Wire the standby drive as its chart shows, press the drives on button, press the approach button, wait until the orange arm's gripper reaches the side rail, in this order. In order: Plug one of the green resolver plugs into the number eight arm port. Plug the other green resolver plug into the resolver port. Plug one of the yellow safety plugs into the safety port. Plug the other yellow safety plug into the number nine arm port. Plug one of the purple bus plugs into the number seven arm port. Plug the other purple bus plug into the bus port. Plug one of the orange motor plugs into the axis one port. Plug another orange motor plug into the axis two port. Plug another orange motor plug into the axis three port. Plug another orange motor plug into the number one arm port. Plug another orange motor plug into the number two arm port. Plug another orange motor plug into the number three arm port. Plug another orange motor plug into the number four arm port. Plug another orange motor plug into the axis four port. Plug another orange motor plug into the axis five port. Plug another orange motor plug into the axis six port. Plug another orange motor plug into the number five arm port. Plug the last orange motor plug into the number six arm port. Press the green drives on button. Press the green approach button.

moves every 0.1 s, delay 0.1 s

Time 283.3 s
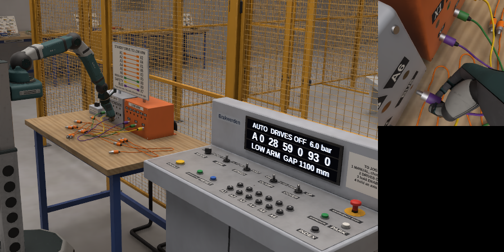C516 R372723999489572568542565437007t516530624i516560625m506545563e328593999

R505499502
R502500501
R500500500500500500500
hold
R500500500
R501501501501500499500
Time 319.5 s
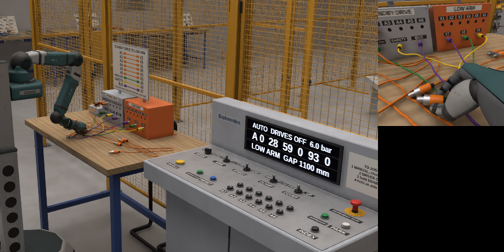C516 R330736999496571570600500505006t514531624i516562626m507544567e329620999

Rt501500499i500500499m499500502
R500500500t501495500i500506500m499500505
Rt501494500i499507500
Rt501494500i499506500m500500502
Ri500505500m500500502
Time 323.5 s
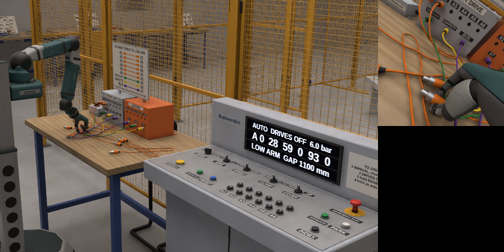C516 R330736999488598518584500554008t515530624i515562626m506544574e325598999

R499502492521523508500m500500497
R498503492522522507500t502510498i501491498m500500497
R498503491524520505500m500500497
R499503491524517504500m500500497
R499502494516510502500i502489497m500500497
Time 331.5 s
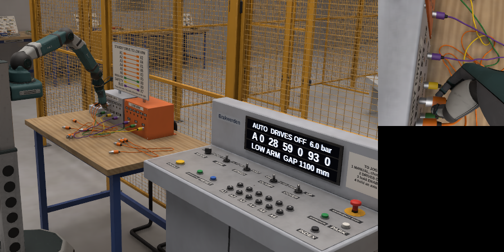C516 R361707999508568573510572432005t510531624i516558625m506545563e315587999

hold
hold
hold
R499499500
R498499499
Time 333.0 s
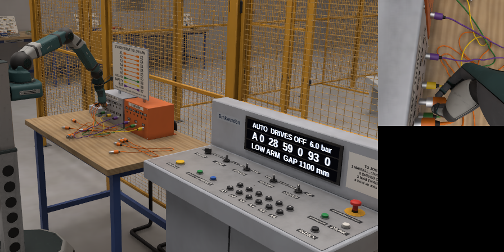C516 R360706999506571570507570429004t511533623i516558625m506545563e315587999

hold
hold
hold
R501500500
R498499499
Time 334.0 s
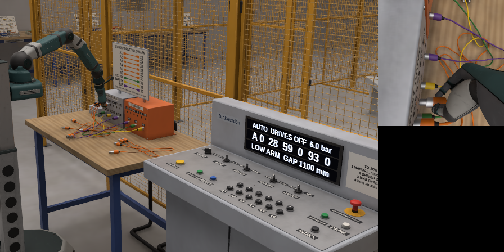C516 R360706999506571570507569428004t510533623i516558625m506545563e315587999

R500502500501502500500
R500503501503504499500
R501502502
R503501502
R504500503
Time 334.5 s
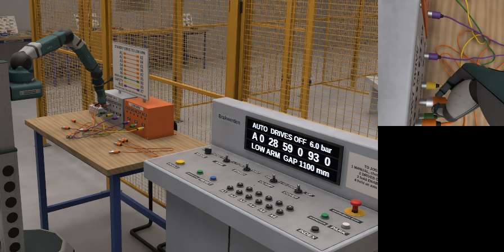C516 R360707999509570571505571430004t511533623i516558625m506545563e315587999

R504500503
hold
hold
hold
R500500500
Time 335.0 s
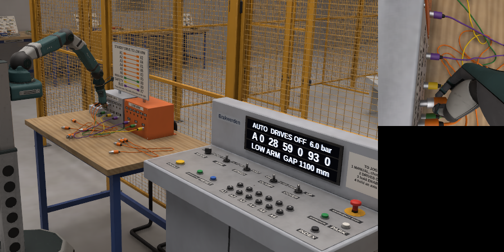C516 R361707999509570571505571430003t508534623i516558625m506545563e316588999

R497499498
R496499497
R496500497t509524491
R497500498
hold
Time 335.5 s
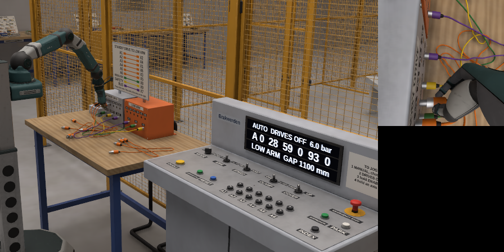C516 R360707999509570571505571430004t509533623i516558625m506545563e315587999

hold
hold
R502498500499499501500
R503497500498498501500
R503498501
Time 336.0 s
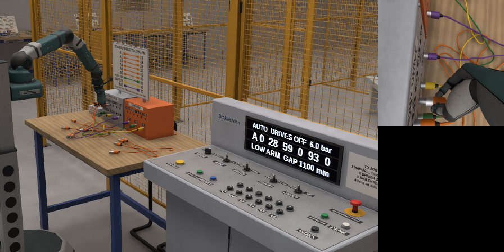C516 R360707999508570571505571429004t512533623i516558625m506545563e315587999

R504499503
R504500503
R503500502
R503500502
hold
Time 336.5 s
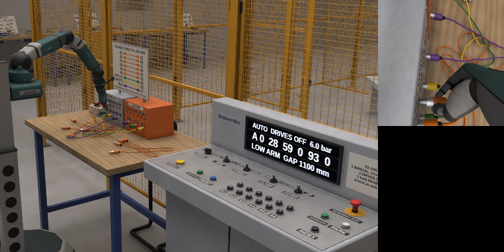C516 R361706999507571570506570429003t511533623i516558625m506545563e316588999

hold
R502499502
hold
R500499501
R499500500
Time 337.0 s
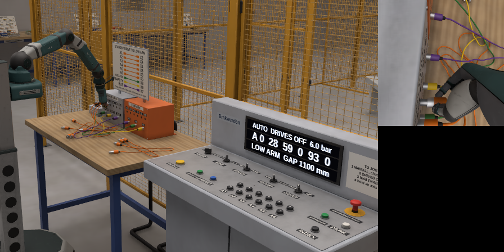C516 R361706999507571570506570428003t510533623i516558625m506545563e316588999

R497500498
R496500497
R497499497
R499499499t505524491
hold
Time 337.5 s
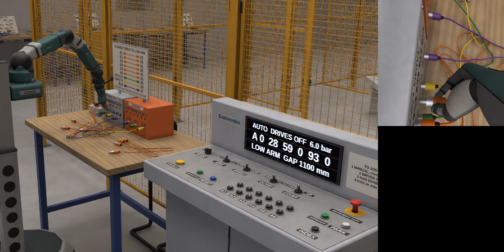C516 R360706999507571570506570429004t512533623i516558625m506545563e315587999

hold
R485501491500497500500
R469502482500493499500
R462505484500485498500
R461508492499478497500
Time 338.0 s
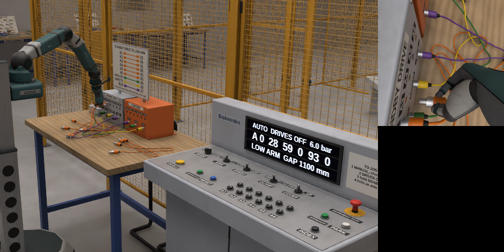C516 R353707999504571571510570429004t511533623i516558625m506545563e313582999

R461511498499473496500
R461511501499471495500
R461510501500470495500
R461511501500469495500
R461511502499469495500
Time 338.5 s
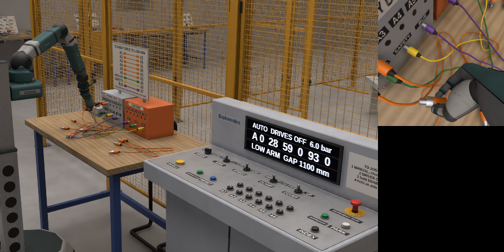C516 R331712999475572565548567444004t511532624i516558625m506545563e306580999

R460511503499469495500
R460511503500469494500
R459511503500469494500
R459512503500468494500
R459512504500469494500
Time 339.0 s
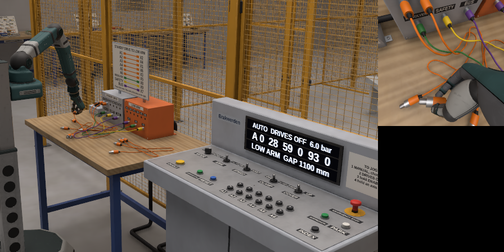C516 R309719999451577541578559482005t511532624i516558625m506545563e297582999

R461515505500471494500
R466519506501475495500
R476520507501484497500t504526490i504477490
R487520506500493499500
R493517505500498500500
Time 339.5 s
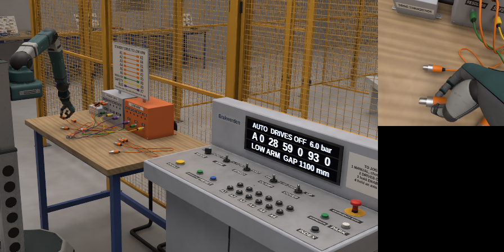C516 R290728999445582516583551522005t511532624i516558625m506545563e288589999

R496512503500499500500
R498506502t509524491i501478490
R499502500
Rt511524491
hold
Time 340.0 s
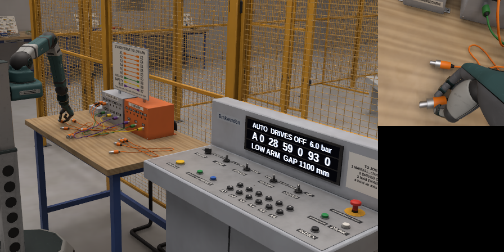C516 R288734999445582514582551524004t506533623i517558625m506545563e287595999

Rt509522493i504480492
Rt502510497i501491497
R500499500t497499500i499501500
R500497500t498496500i496503500
R500495500t499495500i499504500
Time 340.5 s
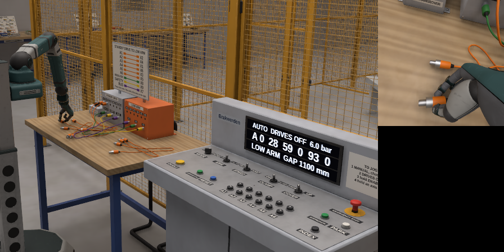C516 R288734999445582514582551524005t508532623i517559625m506545563e287595999

R500491500t503493500i499508499m500498503
R501486499501500500500t505495501i498508500m500499504
R506484492510493495500t506497501i499505500m500499508
R512486482522485488500m500499507
R516492474529481480500t503501500m500500505
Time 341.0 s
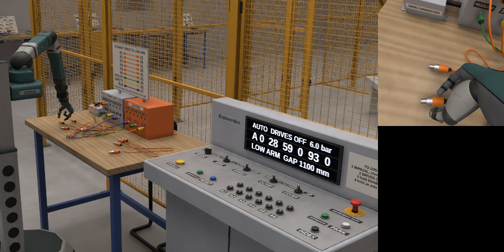C516 R289728999447583517583547530017t512524624i515569625m507544567e287589999

R517500471531480474500
R511502479522487479500m500500502
R504501491510495491500t501500500m500500502
hold
hold
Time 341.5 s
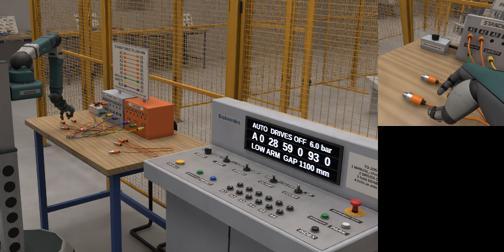C516 R296726999467586540578500563016t514525624i515569625m507543573e293595999

hold
hold
hold
R499501502
R494505511502500501500
R489510519504500502500
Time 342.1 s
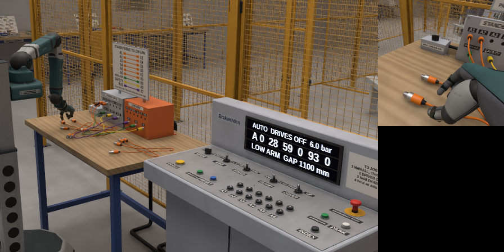C516 R296726999467585540578500563016t515525624i515569625m507543574e293595999

R488515520504500503500
R490518516503499502500
R494517509
R497513504501500501500
R499507502
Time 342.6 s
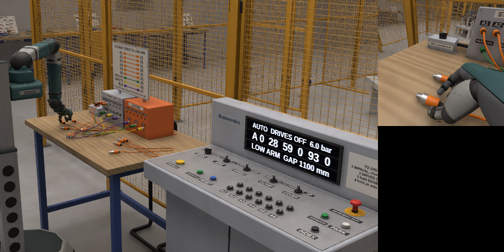C516 R291734999464582545577500564016t515525624i515569625m507543574e289605999

R500502501
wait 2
R500501499t500504500i500495500
hold
R500501500t500504500i500495500
Rt499504500i500495500
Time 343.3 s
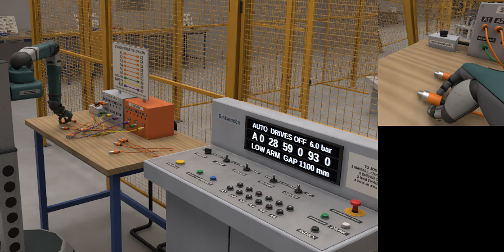C516 R291736999463581545577500563013t516527624i515566625m507543574e289607999

Rt499504500i500495500
R501500500t499504500i500495500
R500492500t499500500i500498500
R502483500500501501500t500509497i502490497m500500499
R509474499500506505500t502517494i503483493m500500497
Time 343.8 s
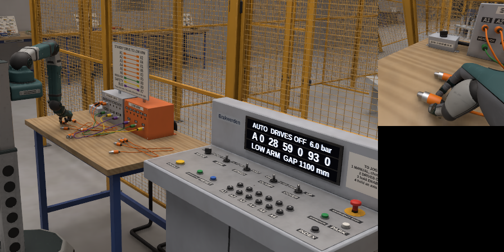C516 R291735999463581545577500563008t515529625i515562626m507543574e289606999

R519470498499513510500t501512496i502489496
R532473497499521517500t501513497i501488496m500500497
R541478496499529522500m500500497
R545480497500532524500t501515496i502486495m500500497
R547480496501533524500t502517494i503483493m500500497
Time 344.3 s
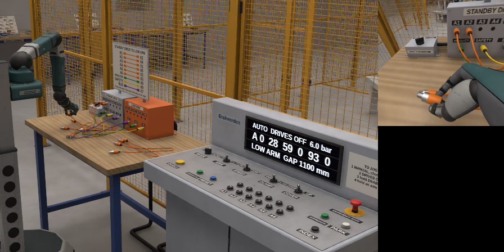C516 R303721999460572556590521537006t515531624i516560625m507543570e296591999

R547480495501534523500t502520493i503480492m500500497
R547480495501534523500t503522492i504478491m500500497
R547480496502534522500t503525491i504476490m500500497
R547480496502535521500m500500497
R548480496502535521500m500501498
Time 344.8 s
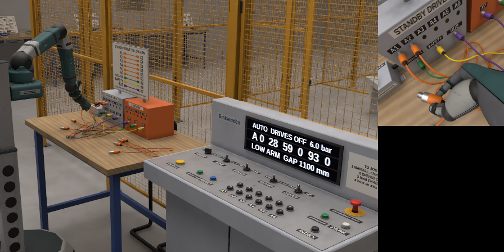C516 R328709999476555580578561482005t515531624i517560625m507544566e305580999

R546483497502533519500t504524491i500476489m500501498
R541493503502526514500
R534505508501517508500t509523491
R525512509500509504500
R515512507t507525490i504477490
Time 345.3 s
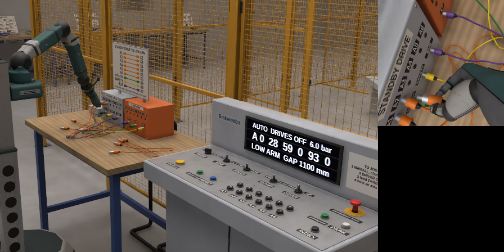C516 R351704999505549587538580453006t514531624i516559625m507545563e312578999

R507508503t504522492i504480492
Rt501514495i501487495
Rt501510497i498489496m500501500
hold
R501499500i501489496
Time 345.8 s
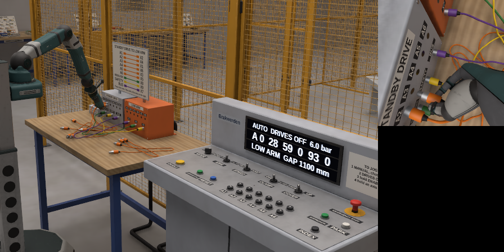C516 R355708999507549587536580452006t518531624i516560625m507545563e314583999

R503498501498501502500
R506498503495501504500
R505498503495500503500
R502499501
hold
